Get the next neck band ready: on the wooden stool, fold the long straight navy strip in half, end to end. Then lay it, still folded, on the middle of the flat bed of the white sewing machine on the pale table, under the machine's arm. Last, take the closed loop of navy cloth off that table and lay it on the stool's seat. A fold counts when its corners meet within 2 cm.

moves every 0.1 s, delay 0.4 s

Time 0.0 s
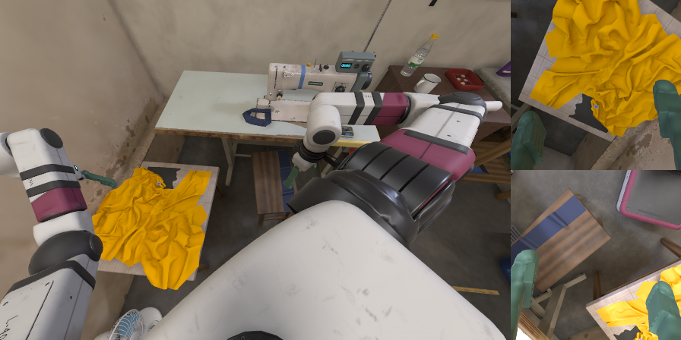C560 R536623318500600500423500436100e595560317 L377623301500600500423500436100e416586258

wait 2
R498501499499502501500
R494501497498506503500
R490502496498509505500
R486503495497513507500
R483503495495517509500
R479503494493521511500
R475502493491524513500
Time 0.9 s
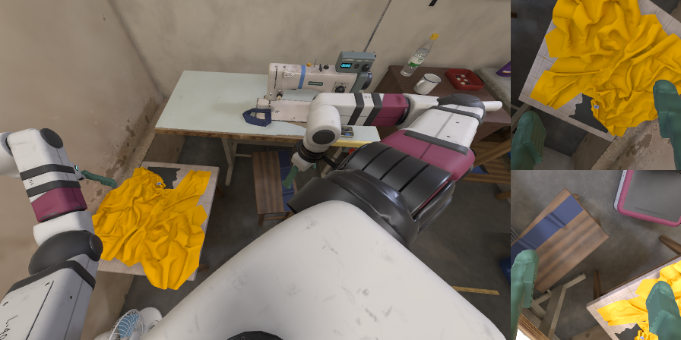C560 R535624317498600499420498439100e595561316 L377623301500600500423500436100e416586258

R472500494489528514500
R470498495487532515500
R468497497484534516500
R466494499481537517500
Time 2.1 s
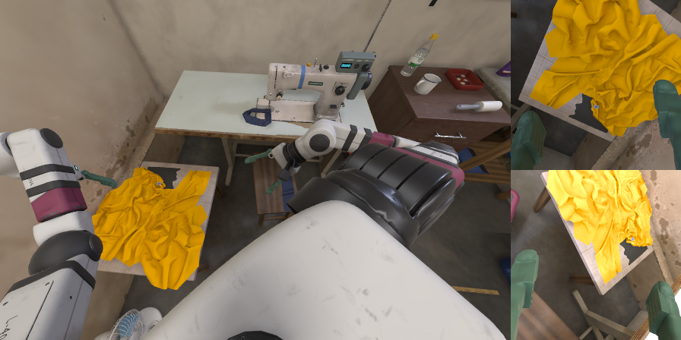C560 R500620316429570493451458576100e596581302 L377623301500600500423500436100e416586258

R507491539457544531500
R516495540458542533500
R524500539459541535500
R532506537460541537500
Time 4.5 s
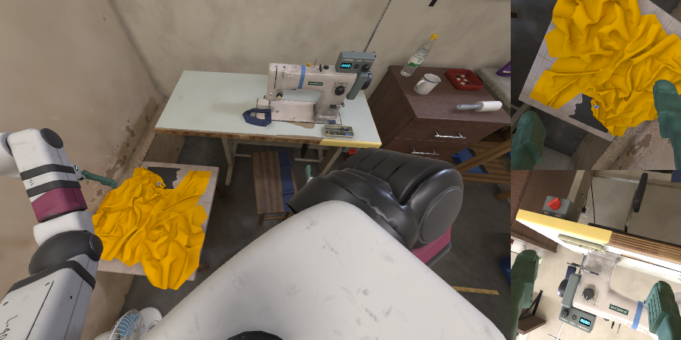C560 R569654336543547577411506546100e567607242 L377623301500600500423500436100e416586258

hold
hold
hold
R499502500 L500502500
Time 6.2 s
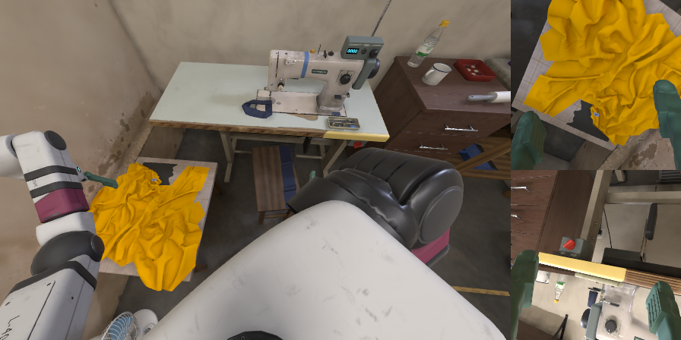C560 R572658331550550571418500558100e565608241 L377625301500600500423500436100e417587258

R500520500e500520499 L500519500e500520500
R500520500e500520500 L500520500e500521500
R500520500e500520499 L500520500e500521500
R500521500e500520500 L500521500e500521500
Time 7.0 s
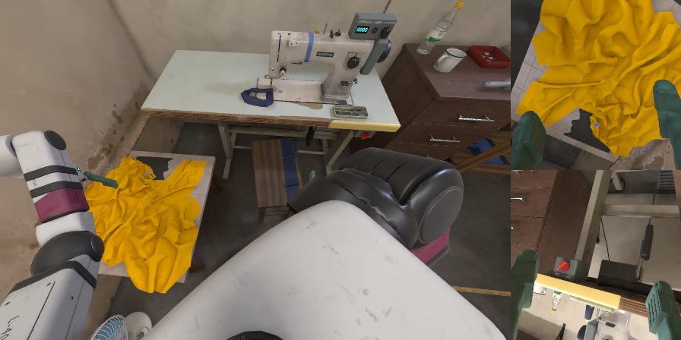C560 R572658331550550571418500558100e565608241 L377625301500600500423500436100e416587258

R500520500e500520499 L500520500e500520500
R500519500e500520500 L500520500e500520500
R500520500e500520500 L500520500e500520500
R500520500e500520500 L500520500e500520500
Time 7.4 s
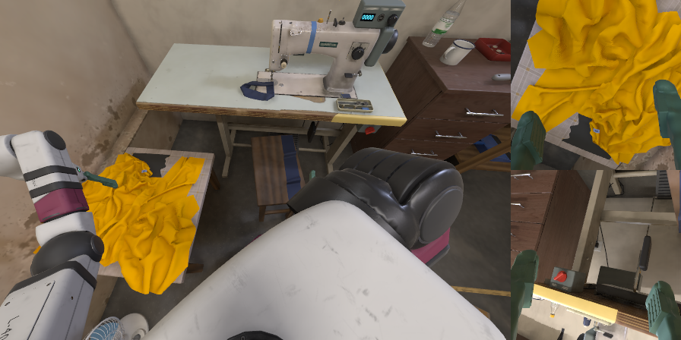C560 R572658331550550571418500558100e565608241 L377625301500600500423500436100e416587258

R500519500e500520500 L500519500e500520500
R500519500e500520499 L500519500e500520500
R500521500e500520500 L500520500e500521500
R500521500e500520500 L500521500e500521500
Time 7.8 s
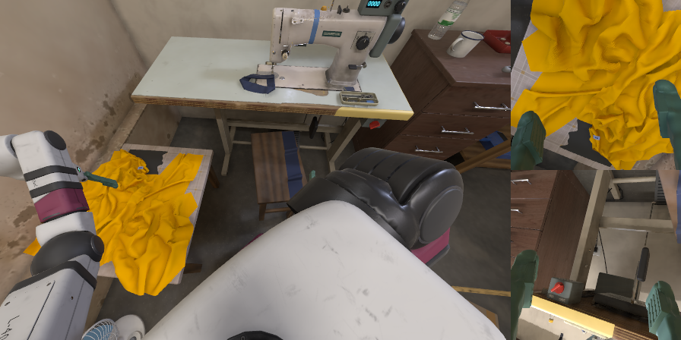C560 R572658331550550571418500558100e565608241 L377625301500600500423500436100e416587258

R500520500e500520500 L500520500e500521500
R500519500e500520499 L500519500e500520500
R500517500e500519498 L500517500e499519500
R500513500e500518498 L500513500e499517500
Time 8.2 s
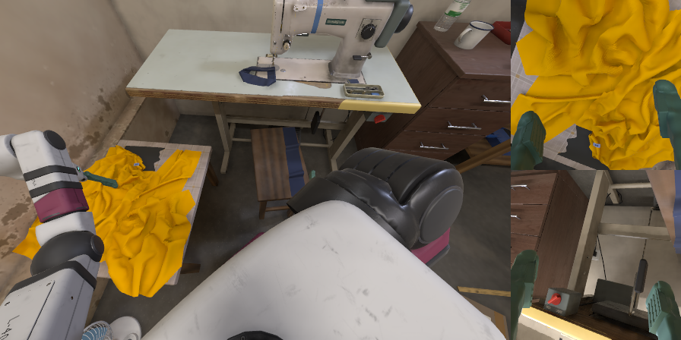C560 R572658331550550571418500558100e565608241 L377625301500600500423500436100e416587258

R500509499e500512498 L500509500e499512500
R500505499e500505499
hold
hold
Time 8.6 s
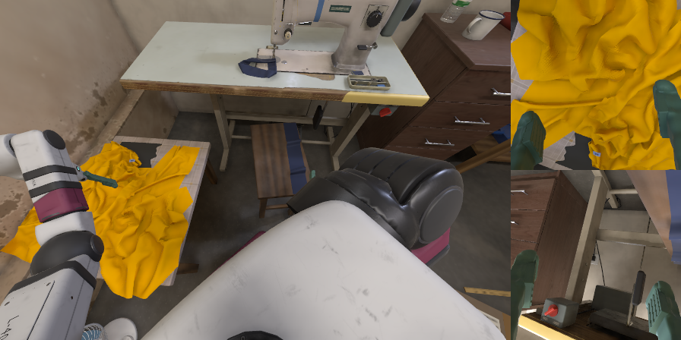C560 R572657331550550571418500558100e565607240 L377624301500600500423500436100e416586258

hold
R497501501499504502495
R494502501498508503486 L500501500
R490503500497513505500
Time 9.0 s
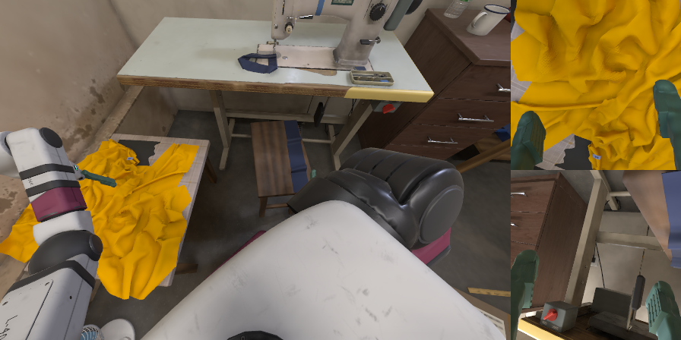C560 R572656331550550571418500558100e565607240 L377623301500600500423500436100e416586258

R487503500497516506477
R486504500497517507500
R486504500496517507481
R486504500496517507500
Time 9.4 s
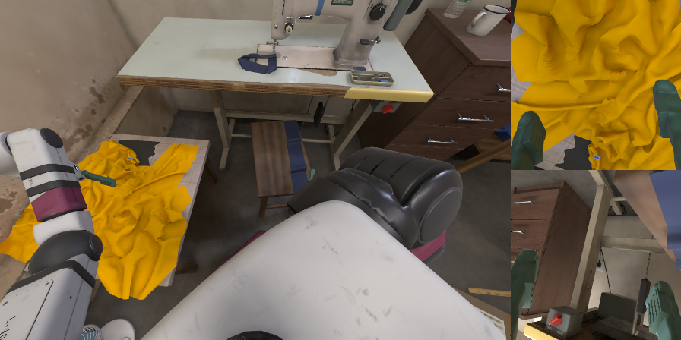C560 R570657331554553565424498564098e562609241 L377623301500600500423500436100e416586258

R486504500496517507489
R486503500496517507500
R486503500496517507486
R486503500496517507500
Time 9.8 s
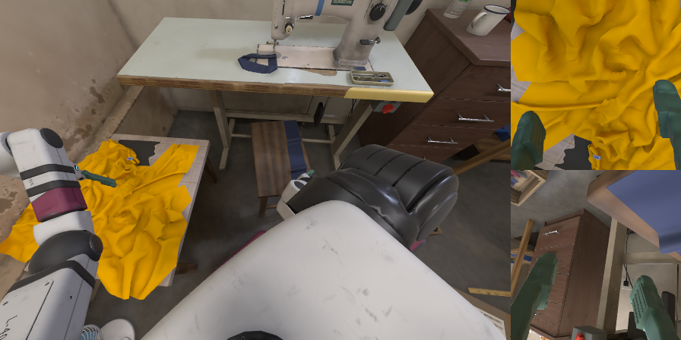C560 R564658331562562547443495582068e553615249 L377623301500600500423500436100e416586258

R485503500496517507486
R485503500496516507500
R487504500496516507490
R494511500496514506500
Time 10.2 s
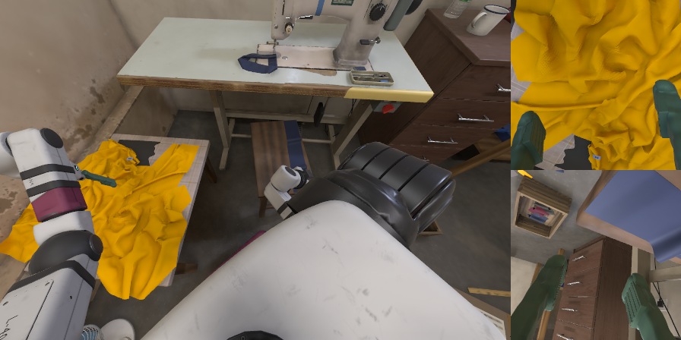C560 R558660331564571527466495594050e548619260 L377623301500600500423500436100e416586258

R501517500497510504500
R505516500
R507512500500501501500 L500500499
R505507500
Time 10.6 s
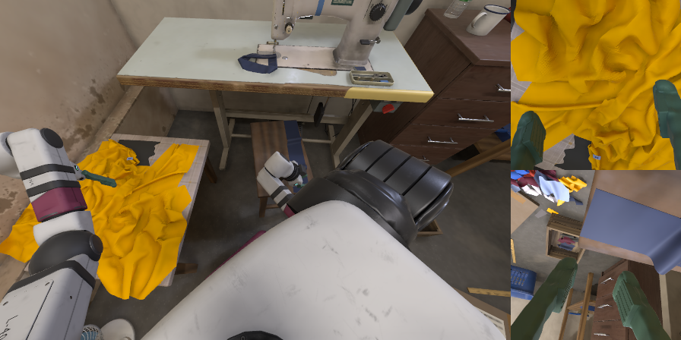C560 R552662331561579507491498600035e545621272 L377623301500600500423500436100e416586258

hold
hold
hold
R500501500 L500500500
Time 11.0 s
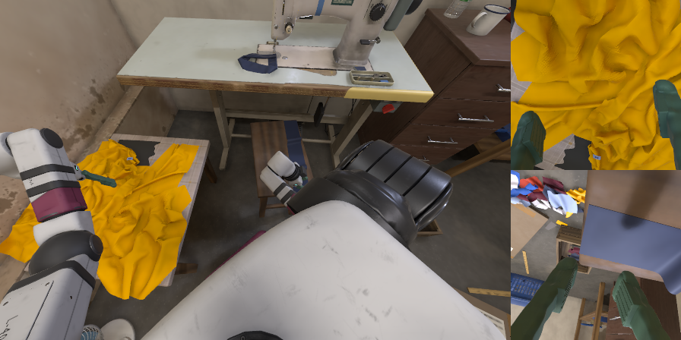C560 R555668331559581501497500600035e547620275 L377623301500600500423500436100e416586258

R500504501
R499505501500500501500
R499505501
R500505501
R500505501
R500506501
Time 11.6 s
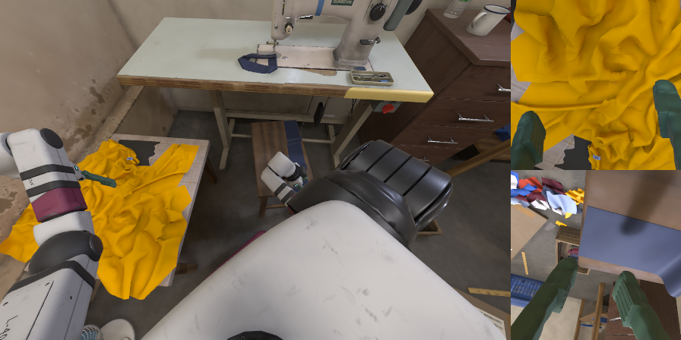C560 R555669331559581502497500600035e547620276 L377623301500600500423500436100e416586258

R500506501
R500505500
R500505500
R500506500
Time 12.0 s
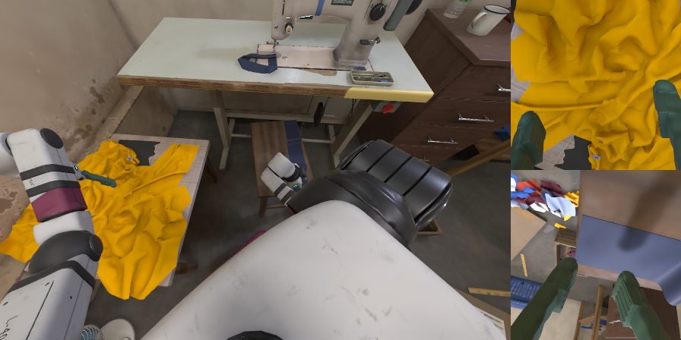C560 R554672332558581502497500600035e547620276 L377623301500600500423500436100e416586258

R500506500
R500505500
R500500500
hold
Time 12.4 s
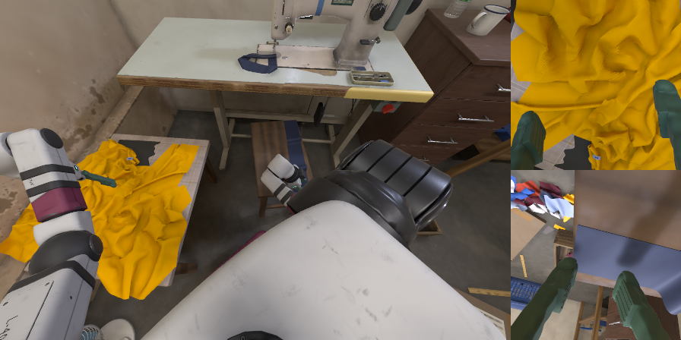C560 R554674332558581502497500600035e547620276 L377623301500600500423500436100e416586258

hold
hold
hold
hold
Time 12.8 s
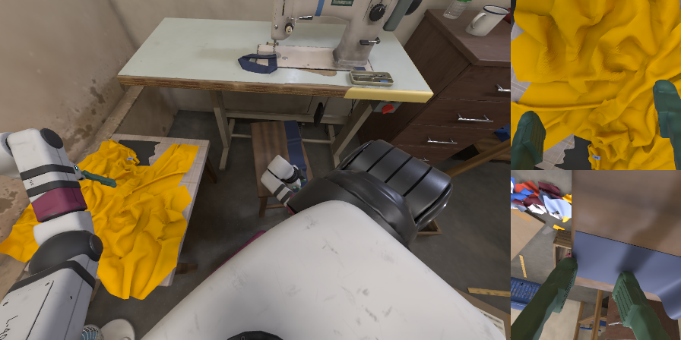C560 R554675332558581502497500600035e546621277 L377623301500600500423500436100e416586258

R500502499
R500504499500501499490
R500504499500501500490
R500504499499500500490
hold
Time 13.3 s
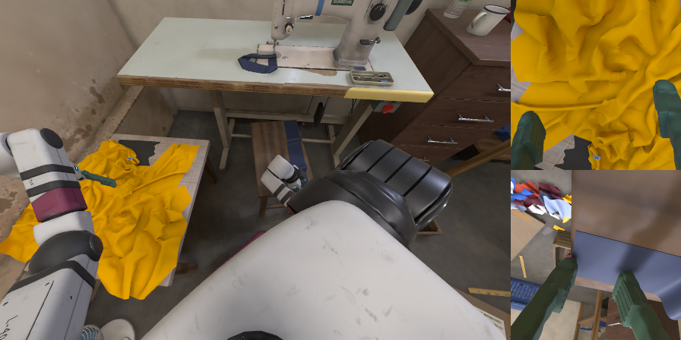C560 R554675332558581502497500600035e546620277 L377623301500600500423500436100e416586258

R500504500500500501490
R500504500500500501490
R500503499499500500490
R500503499499500500490
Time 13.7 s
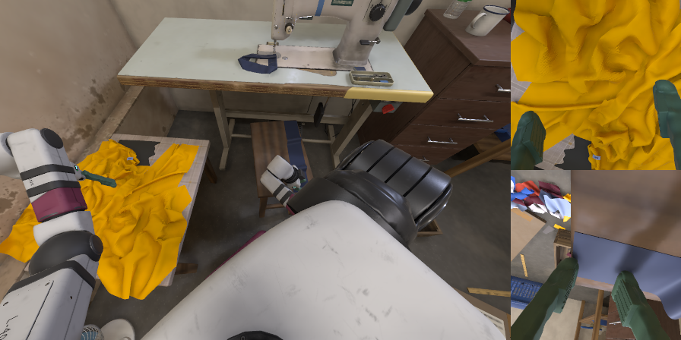C560 R554675332559580502498500600031e546621277 L377623301500600500423500436100e416586258

R501503500500500501493
R501502500500500501495
hold
hold
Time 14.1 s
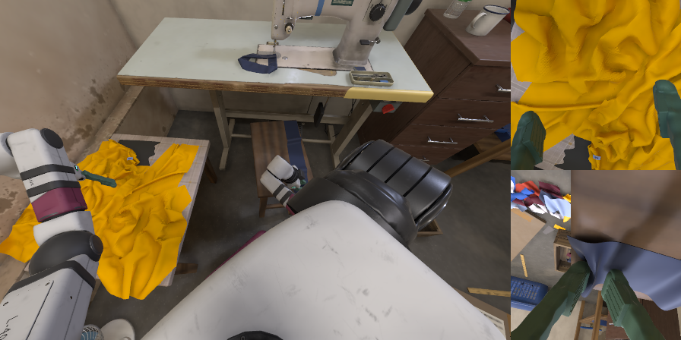C560 R554676332559581501498500600013e546621277 L377623301500600500423500436100e416586258

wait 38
R500499499
R500489497
R500479495
R500484495
R500494498
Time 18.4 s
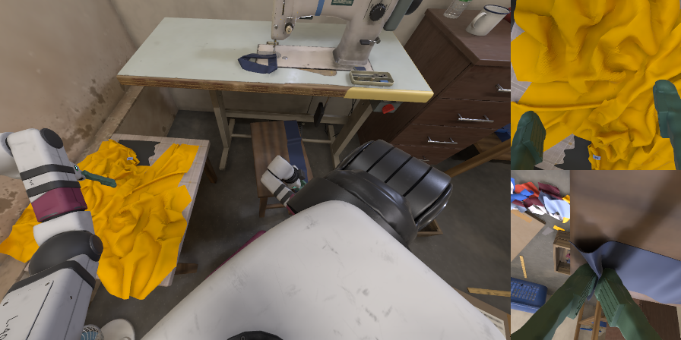C560 R554676332559581502497500600002e546620277 L377623301500600500423500436100e416586258

hold
hold
hold
hold
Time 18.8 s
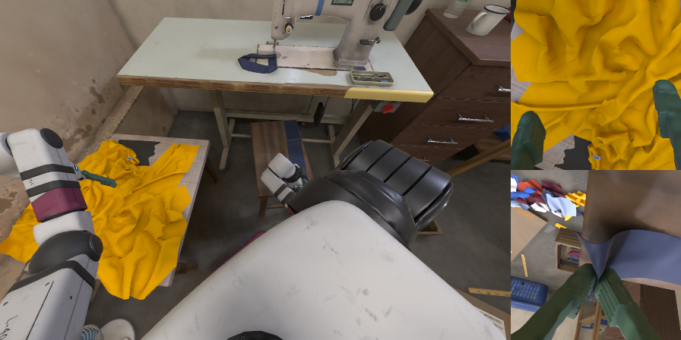C560 R554670330558581502497500600002e547620275 L377623301500600500423500436100e416586258

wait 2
R500500494499501503500
R500499486497502508500
R501499479495502512500
R500499474494503514500
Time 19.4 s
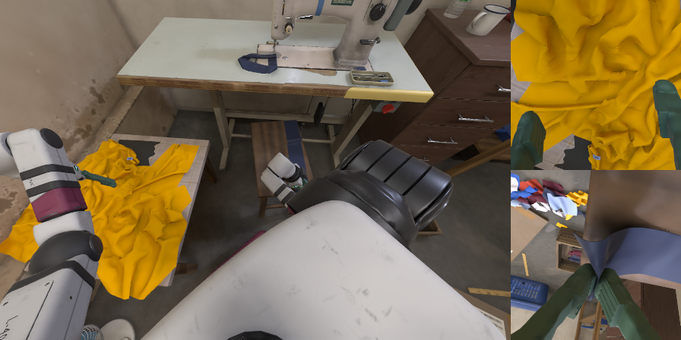C560 R554670330558581501498500600002e547620275 L377623301500600500423500436100e416586258

R500499472494503516500
R500498472494503516500
R499497472493503515500
R499496471492503515500
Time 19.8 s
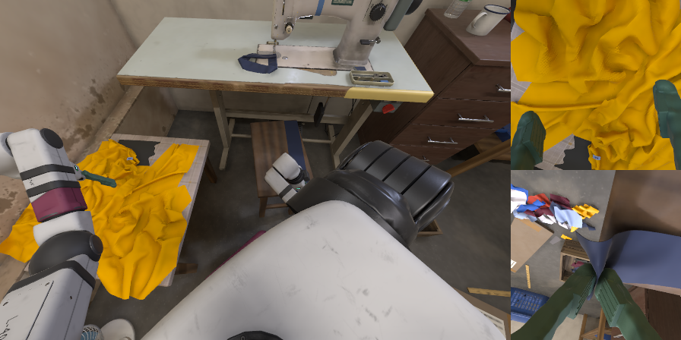C560 R554669325549587497499504600002e552620271 L377623301500600500423500436100e416586258

R498495471491503515500
R498495472491503514500
R498495471491503514500
R498495471491503515500
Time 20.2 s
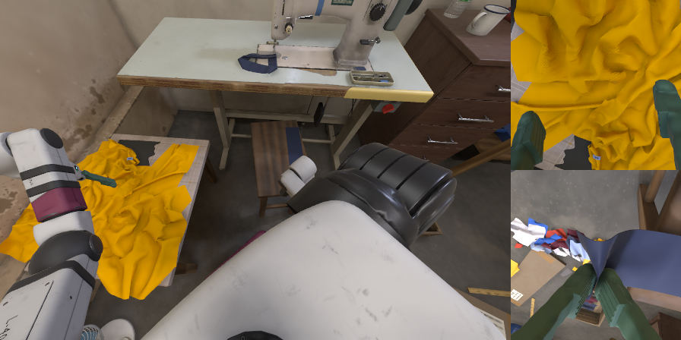C560 R554668312528595487502513599002e563616264 L377623301500600500423500436100e416586258

R498495471491503515500
R498494472490504514500
R498494475491504512500
R499495479493503511500
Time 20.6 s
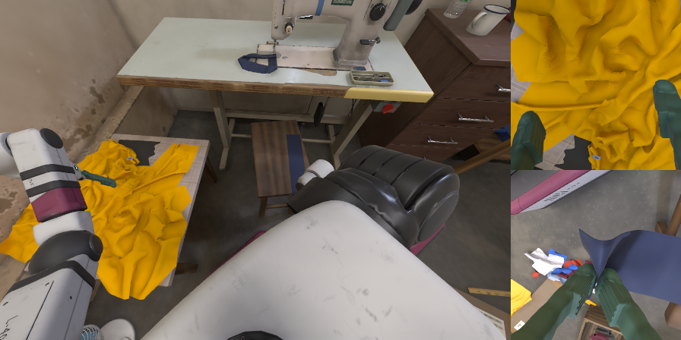C560 R553666300507596474501526597002e577608259 L377623301500600500423500436100e416586258

R500496484494503509500
R500497488495502507500
R500498494
hold
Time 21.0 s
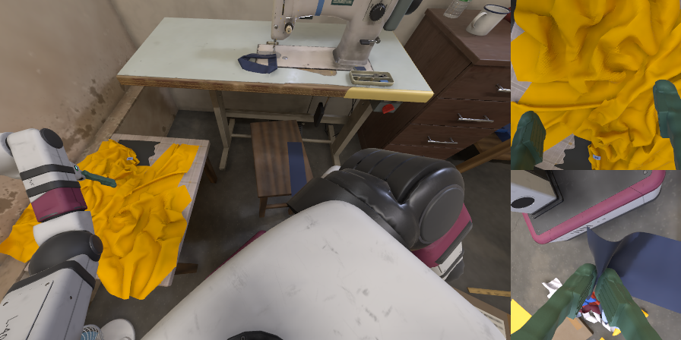C560 R552664288486591462499538592002e590597257 L377623301500600500423500436100e416586258

hold
R501501500500501500500
hold
R500500500
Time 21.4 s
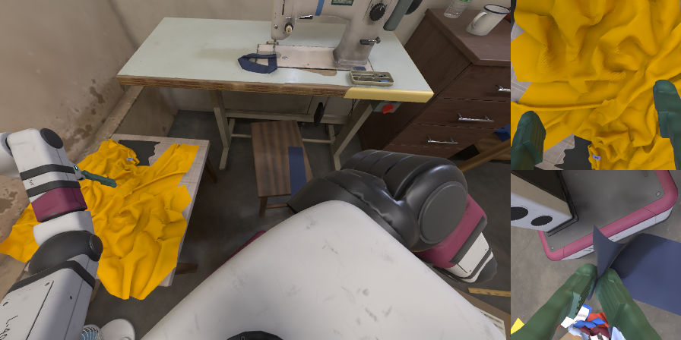C560 R552662282476587457497544590002e595590257 L377623301500600500423500436100e416586258

hold
hold
hold
hold
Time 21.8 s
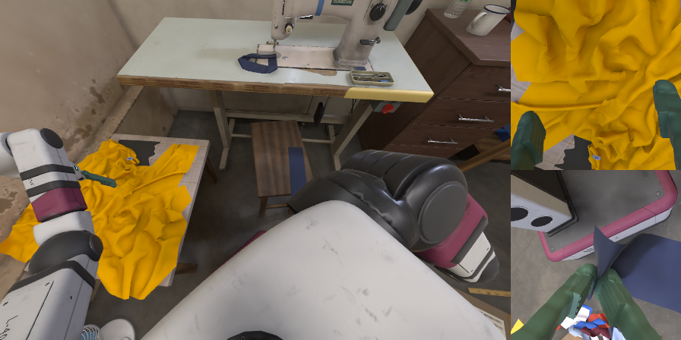C560 R552662282476587457498544590002e596590257 L377623301500600500423500436100e416586258

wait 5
R500494506502499497500
R501488512504498493500
R502485519505498491500
R503484525505498490500
R504485529505497489500
R504488531505496489500
R505489532506496490500
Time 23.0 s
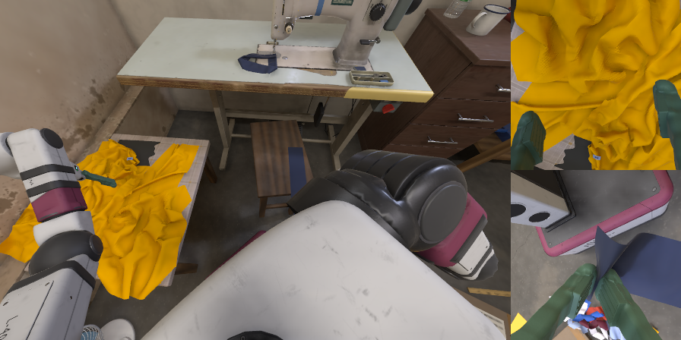C560 R552661284479589459499542591002e596590259 L377623301500600500423500436100e416586258

R505490532508497491500
R505492533511497491500
R505493534512498491500
R505494534514499492500
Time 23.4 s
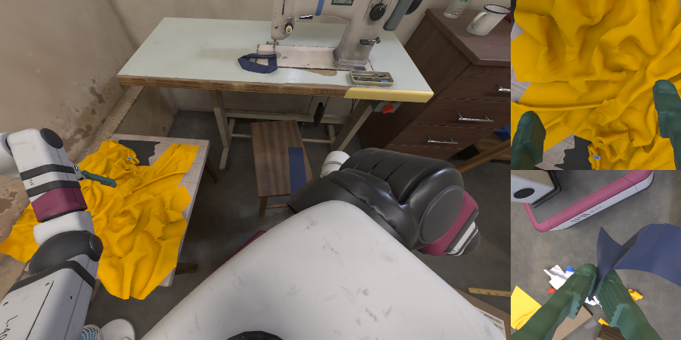C560 R554653297497594466501534594002e596592270 L377623301500600500423500436100e416586258

R505496534516499493500
R505499535516499493500
R504501537516500492500
R503503539515501490500
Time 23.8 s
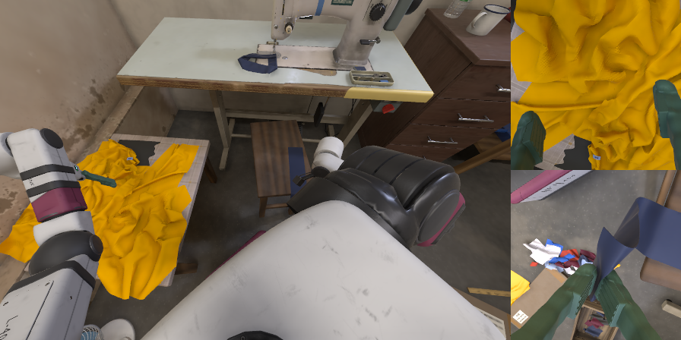C560 R556649312511597481501519598002e593595278 L377623301500600500423500436100e416586258

R501505540513501489500
R498508540510502488500
R496511539508502487500
R494514537505502488500
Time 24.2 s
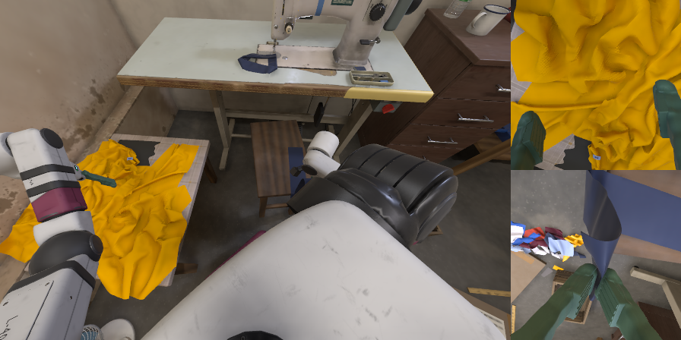C560 R558649328522597504501496600002e585603279 L377623301500600500423500436100e416586258

R493516534502502489500
R494517532501502491500
R494518530500502492500
R495519528500501493500
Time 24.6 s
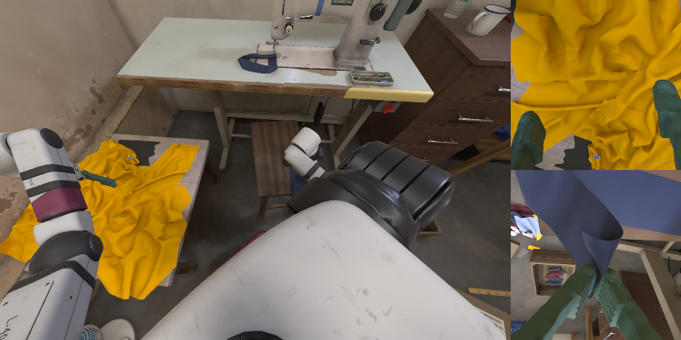C560 R558652346539591517503481598002e568613286 L377623301500600500423500436100e416586258

R496519526500501494500
R497519524500501495500
R498519522500500497500
R499517518
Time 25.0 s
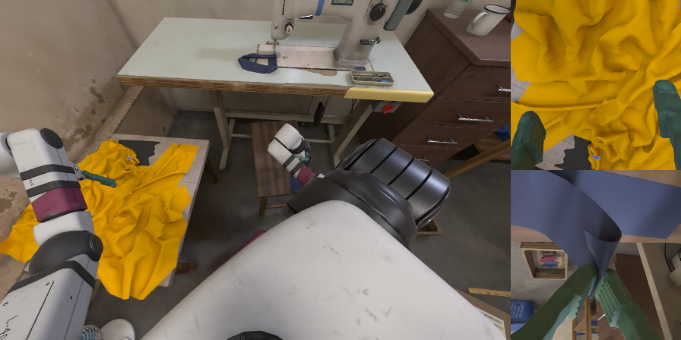C560 R556658359551585516504479598002e553616297 L377623301500600500423500436100e416586258

R500514514
R500511510500499500500
R500508507
R500504504
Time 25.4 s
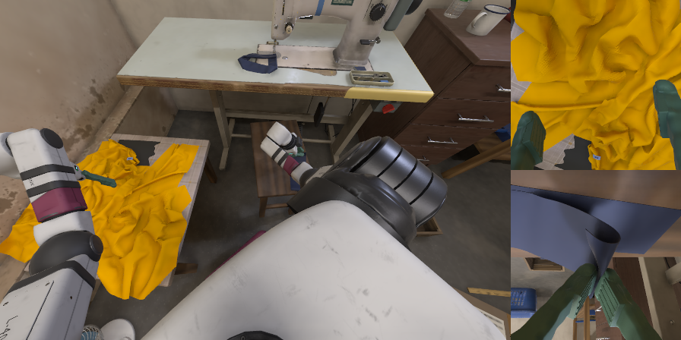C560 R554667371559579514504480598002e543613308 L377623301500600500423500436100e416586258

hold
R500500500
hold
hold
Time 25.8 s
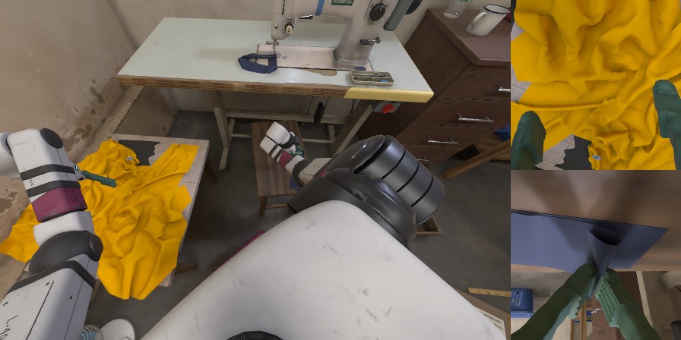C560 R554672376560579514504480598002e538610313 L377623301500600500423500436100e416586258

hold
hold
R500500500501500500534
hold
R500500500500500500500
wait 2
